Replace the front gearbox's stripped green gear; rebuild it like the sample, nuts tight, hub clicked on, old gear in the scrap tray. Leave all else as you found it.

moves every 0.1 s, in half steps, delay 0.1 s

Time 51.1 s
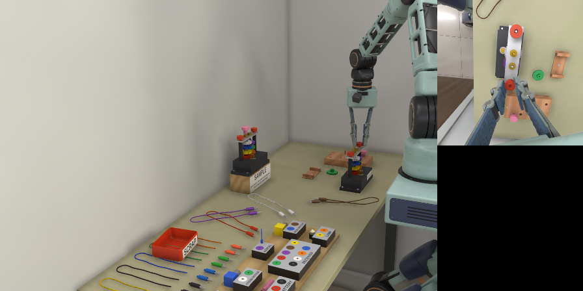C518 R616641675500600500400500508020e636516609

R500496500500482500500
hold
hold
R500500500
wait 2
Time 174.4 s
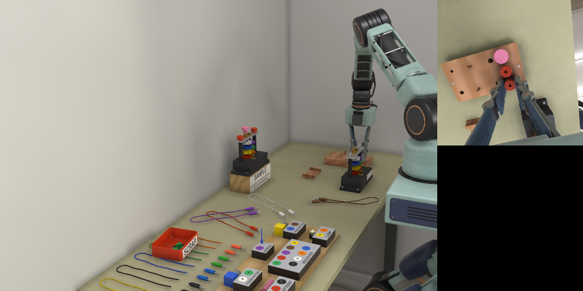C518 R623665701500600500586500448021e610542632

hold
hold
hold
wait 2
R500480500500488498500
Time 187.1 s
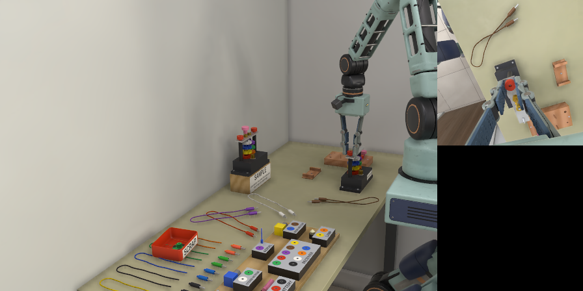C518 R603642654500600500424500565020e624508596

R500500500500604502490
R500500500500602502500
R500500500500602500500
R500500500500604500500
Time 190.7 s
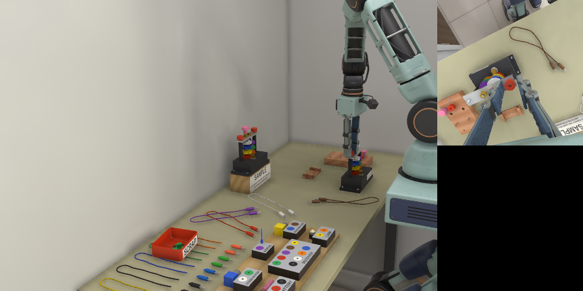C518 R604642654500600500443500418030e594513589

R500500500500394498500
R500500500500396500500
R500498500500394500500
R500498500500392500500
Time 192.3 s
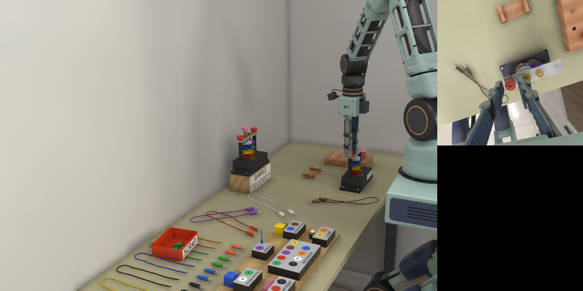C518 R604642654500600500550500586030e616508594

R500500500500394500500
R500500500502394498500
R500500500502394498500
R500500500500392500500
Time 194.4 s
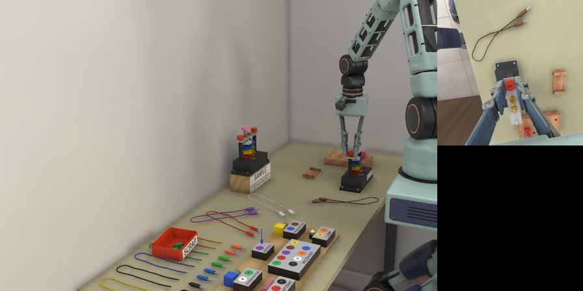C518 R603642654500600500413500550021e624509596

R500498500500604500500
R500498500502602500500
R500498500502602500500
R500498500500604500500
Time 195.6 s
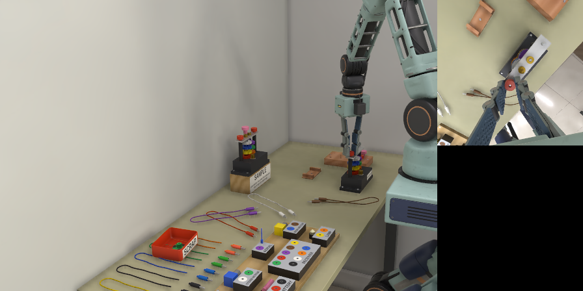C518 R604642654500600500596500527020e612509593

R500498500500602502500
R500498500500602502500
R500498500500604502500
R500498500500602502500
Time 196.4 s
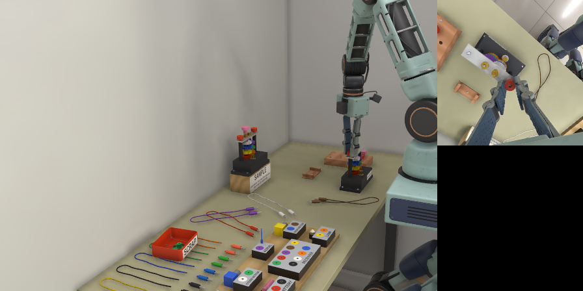C518 R604642654500600500529500404020e601511591

R498498500500600500500
R500500500500600500500
R500500500500602500500
R500500500500604500500
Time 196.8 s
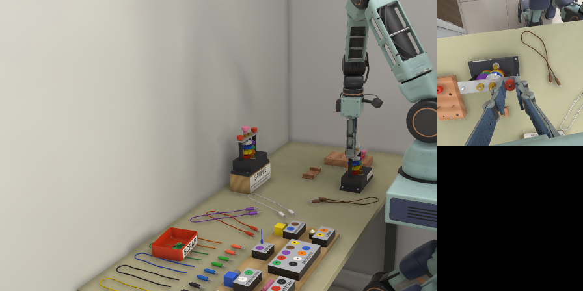C518 R604642654500600500453500412020e595513589

R500500500500604500500
R500500500500602502500
R500500500500602502500
R500500500498594500510e452528494
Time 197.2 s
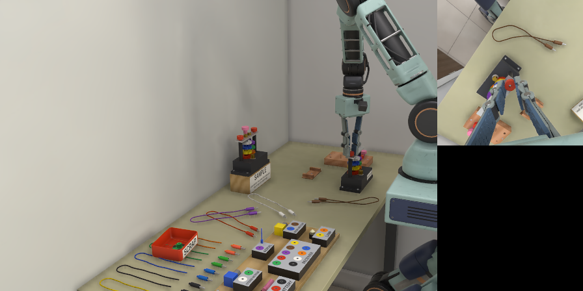C518 R604642654500600500405500470020e586516588

R500500500500542500500
R500500500500482500500
R502500500500436500500
R500500500500406500500
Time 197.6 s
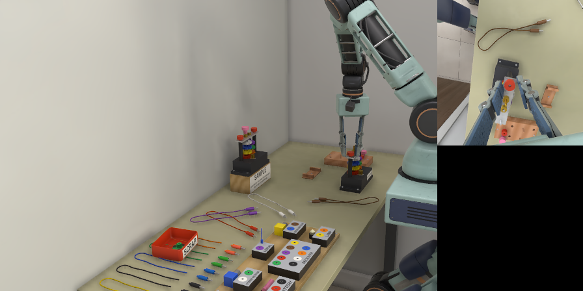C518 R604642654500600500400500502031e582519587

R500500500500396500500
R500500500500392500500
R500500500500394498500
R500498498500394500500
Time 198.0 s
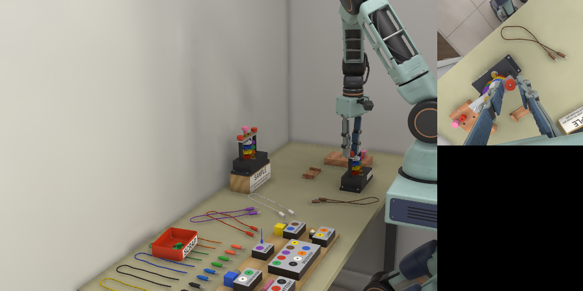C518 R604642654500600500426500433031e591515589

R500498500500396500500
R500500500502394500500
R500500500502394500500
R500500500500394500500
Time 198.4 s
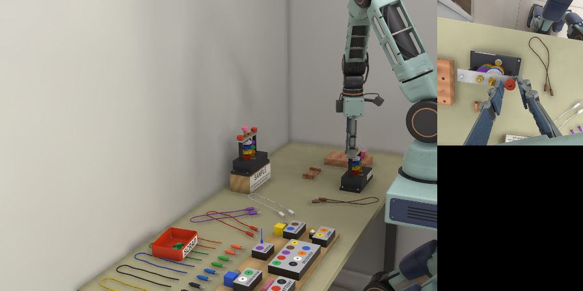C518 R604642654500600500498500400031e598511590

R500500500500392498500
R500500500500394498500
R500498500500396500500
R500500500500394500500
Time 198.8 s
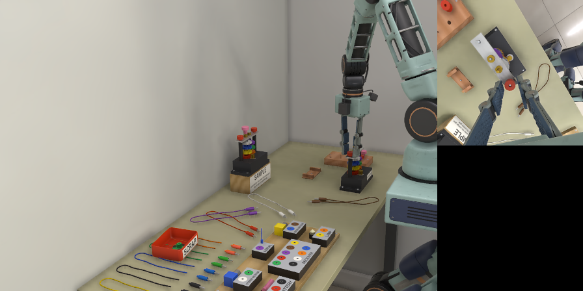C518 R604642654500600500570500429031e605510591

R500500500500392500500
R500500500500392500500
R500500500500392498500
R500500500500394498500
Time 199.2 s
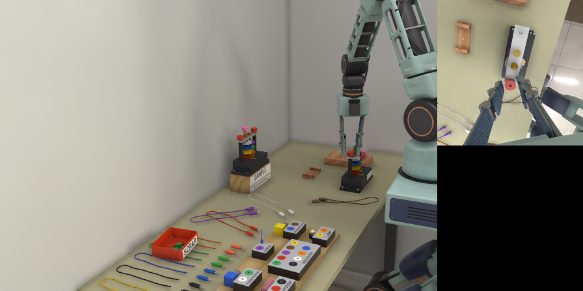C518 R604642654500600500600500502031e610509593

R500500500500396500500
R500500500500396500500
R500500500500392500500
R500500500500392500500
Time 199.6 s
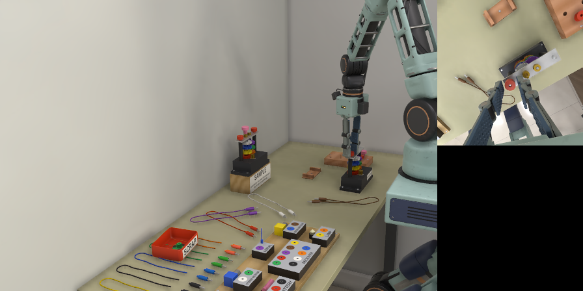C518 R604642654500600500568500573031e615509594

R500500500500394498500
R500500500500394498500
R500500500500394500500
R500500500500394500500
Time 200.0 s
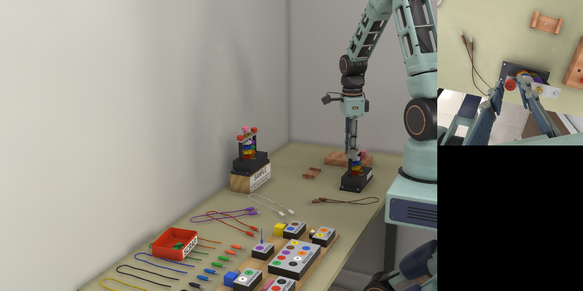C518 R604642654501600500493500600031e619508595

R500500500500394500500
R500500500500394500500
R500500500500394500500
R500500498500394500495
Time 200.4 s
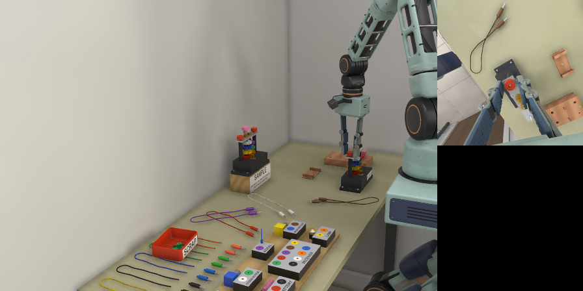C518 R604642654500600500423500564031e623509596

R500500500500396500500
R500502500500400498500
R500502500500440500500
R500500500500480500500
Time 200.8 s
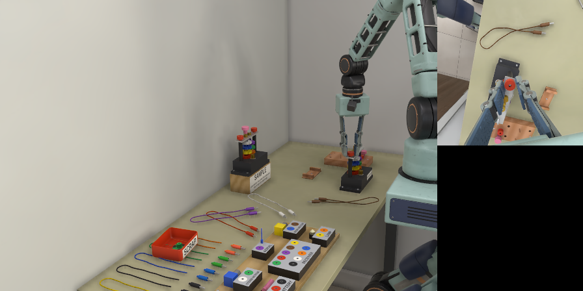C518 R603642654500600500400500491026e627509597

hold
hold
hold
hold
R500500500500542500487
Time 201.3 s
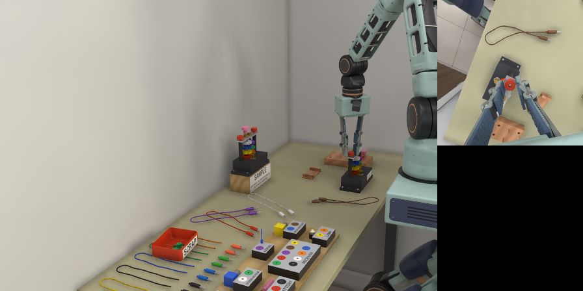C518 R603642654500600500402500482026e628509597

R500500500500586502500
R500500500500602502500
R500500500500604500500
R500500500500602500500
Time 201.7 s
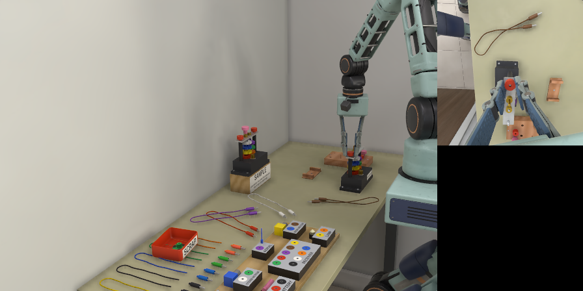C518 R604642654500600500406500533021e625509597

R500500500500602500500
R500500500500600500500
R500500500500602500500
R500500500500602502490
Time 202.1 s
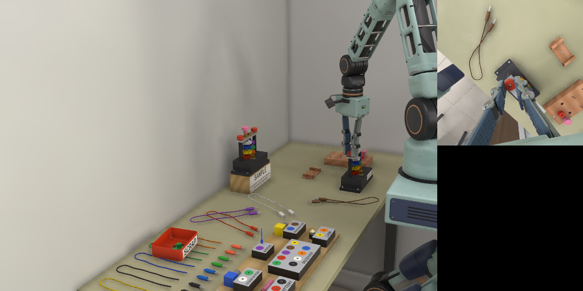C518 R604642654500600500456500590020e621509595

R500500500500602502500
R500500500500604500500
R500500500500602500500
R500500500500602500500
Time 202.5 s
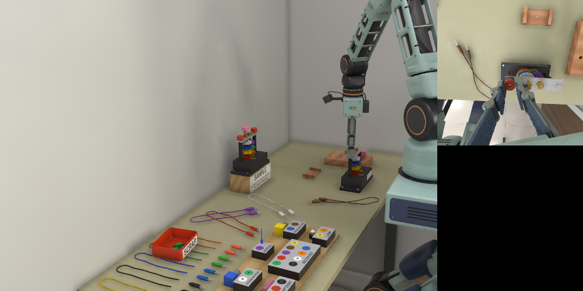C518 R604642654500600500531500595020e617509594

R500500500500604502500
R500500500500604502500
R500500500500604502500
R500500500500602502500
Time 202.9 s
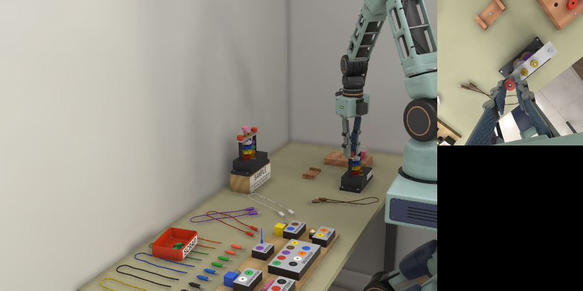C518 R604642654500600500589500545020e612509593

R500500500500604502500
R500500500500602502500
R500500500500600502500
R500500500500602502500
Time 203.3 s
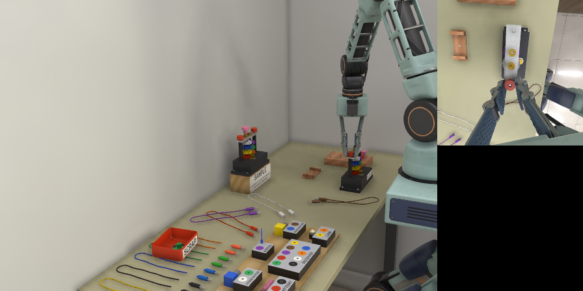C518 R604642654501600500595499469020e607509592

R500500500500604502500
R500500500500600502500
R500500500502604502500
R500500500502602502500
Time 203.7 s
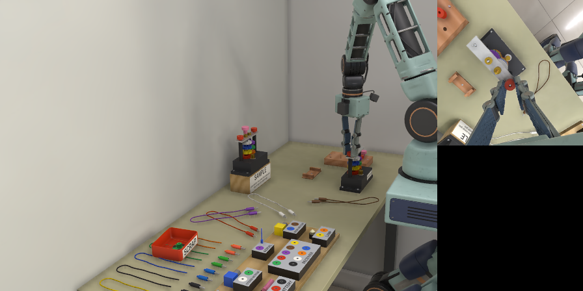C518 R604642654500600500547499412020e602511591

R500500500500482500500
hold
hold
hold
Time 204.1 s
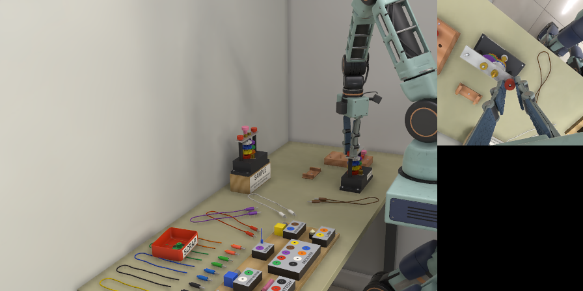C518 R604642654500600500536500407021e602511591

hold
R500500500500498498510
R500496500
R500484500
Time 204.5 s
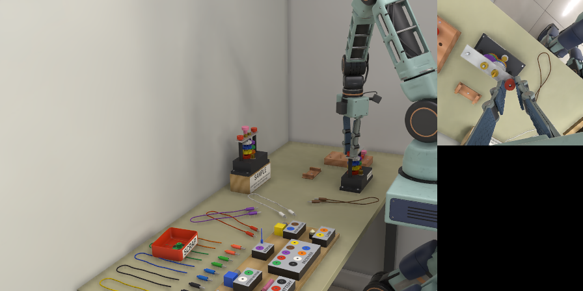C518 R604642654500600500536500407025e602511591

R502466502
R507450509500494500500
R511444522500488500500
R519456546498482500500
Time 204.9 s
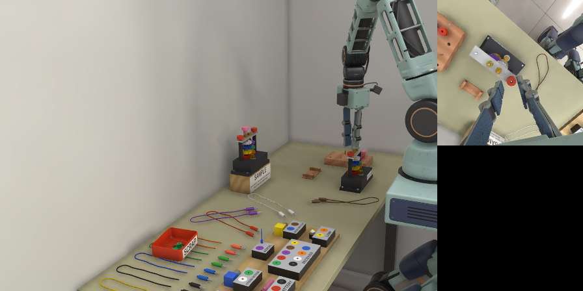C518 R605634655500600501539500408030e604508587

R529472568498478500500
R535496583500476500500
R538512589500474500500
R539526592500472500500
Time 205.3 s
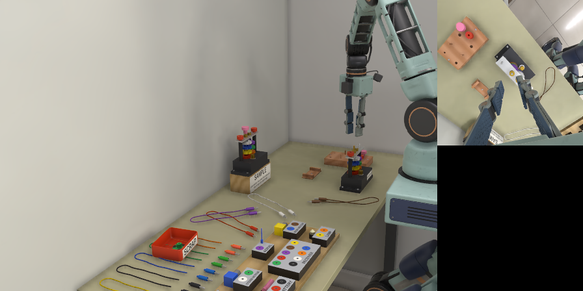C518 R611629671500600500554499416030e605511594

R540536590502470500500
R537542585502470500500
R537550585502472500500
R534556579502474500500
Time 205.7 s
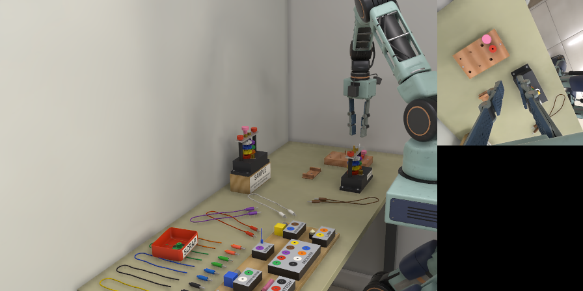C518 R619638690500600498572499430030e606523613

R532562574502474500500
R525564559504476501500
R519562546504482499500
R510548528502488498500
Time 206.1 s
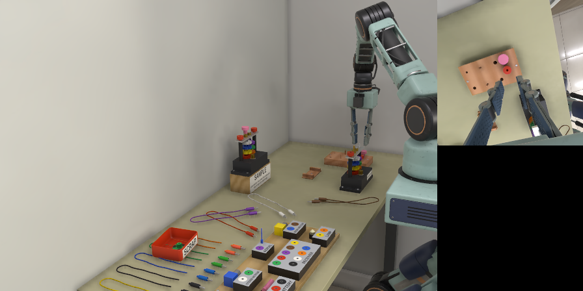C518 R626651705500600499583499445030e611537628

R502536512502492500500
R501518504
hold
hold
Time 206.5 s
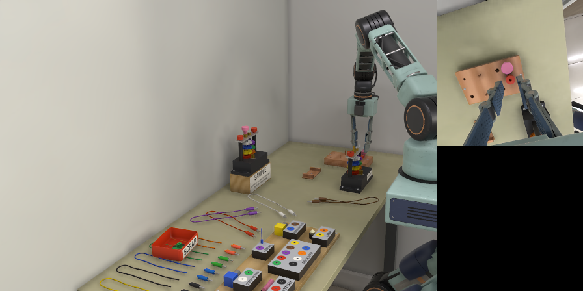C518 R627658707500600500586500449030e612543633

hold
R502512500
R502524500
R502526500
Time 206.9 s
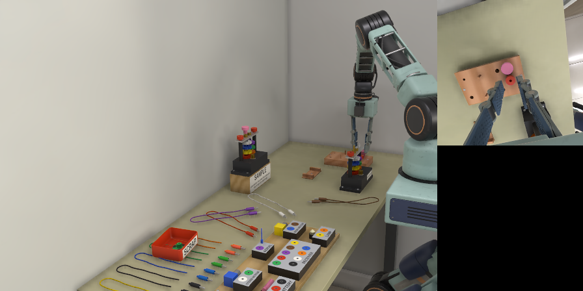C518 R627659707500600500586500449030e612544633

R500522498
R500520500
R500516500
R500508500
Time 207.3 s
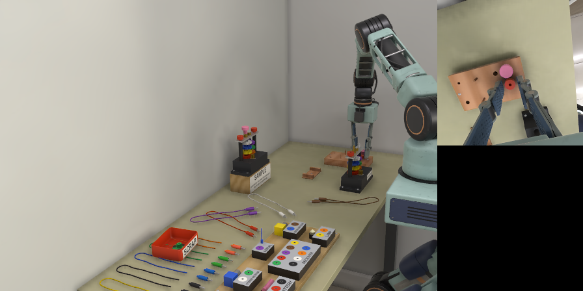C518 R627664707500600500586500449030e612546635

hold
hold
R500500500500500500482
hold
hold
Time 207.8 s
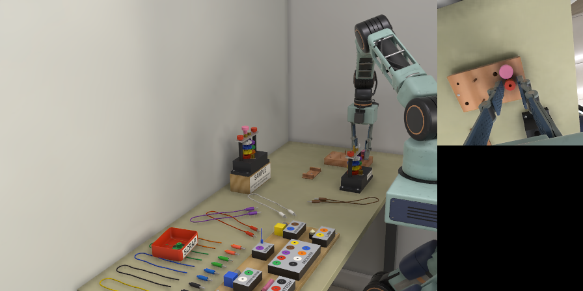C518 R627665707500600500586500449029e612547635

hold
hold
hold
hold
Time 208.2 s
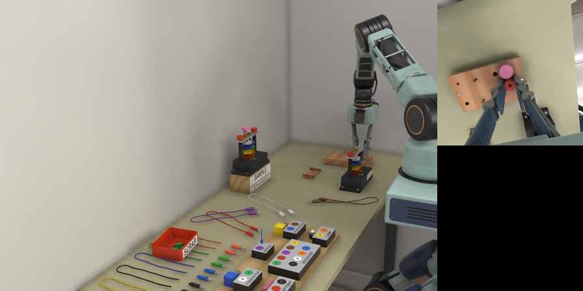C518 R627665707500600500586500449021e612547635

hold
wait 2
R500482498500484500500
R499462496500462500500
R497452491500438500500
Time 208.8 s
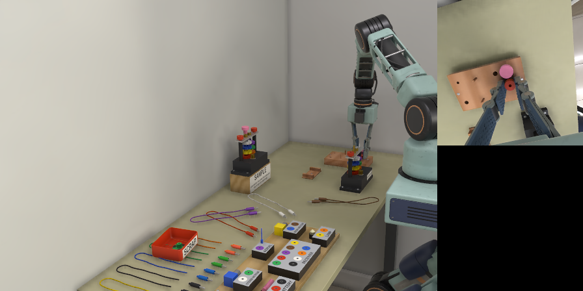C518 R627664707500600500588500453021e613546634

R496454485500416500500
R495458481500406500500
R491462478500404498500
R492466476498404498500
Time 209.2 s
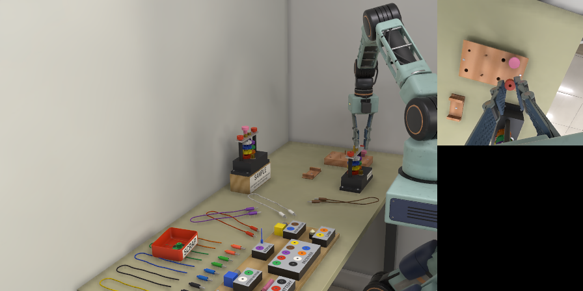C518 R626654704500600500600500509021e617537630

R492468474498404500500
R492470472498404500500
R492474472500406500500
R490476474500408500500
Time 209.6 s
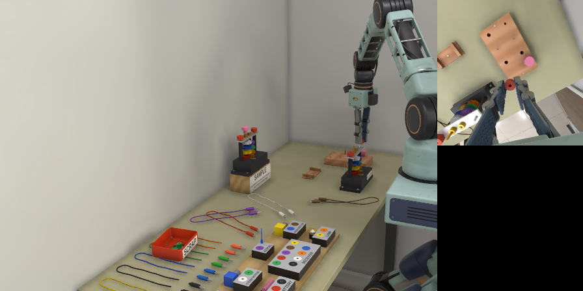C518 R624646699500600500567500574021e622529624

R490476472498404500500
R489476470498406500500
R491478470500408500500
R491480470500406500500
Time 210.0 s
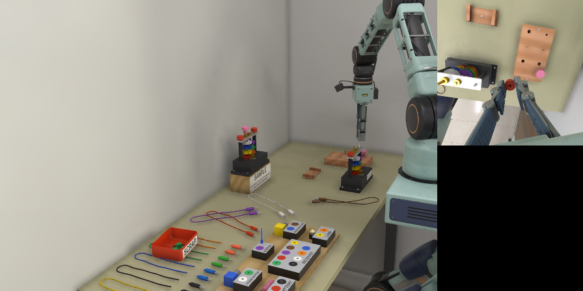C518 R622641692500600500502500600021e628524618

R489482468498406500500
R487482465498408500500
R486482461500406500500
R487488459500408500500
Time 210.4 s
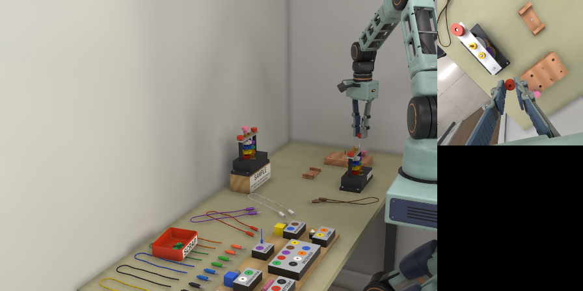C518 R620637685500600500436500577021e632519613

R487494459500410500500
R489502468498428500500
R493510479498448500500
R496512489500468500500
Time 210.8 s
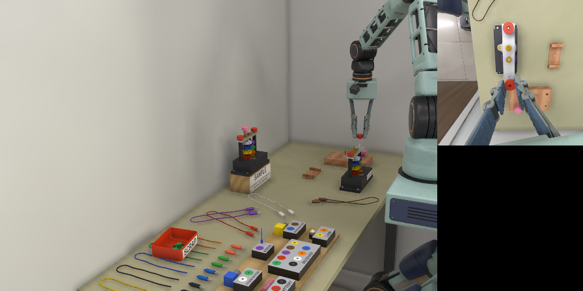C518 R617635677500600500403500523021e636515607

R499512496500480500500
R500506498500490500500
R500502500
hold
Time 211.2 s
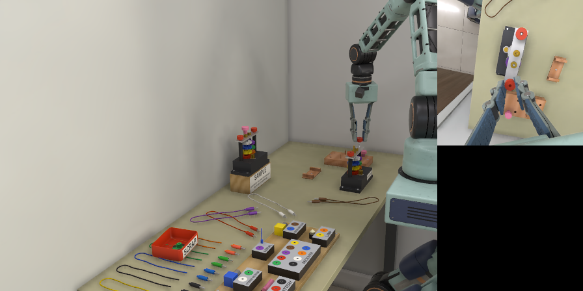C518 R616637675500600500400500505021e637515607

hold
hold
R500504500
R500510500
R500512500
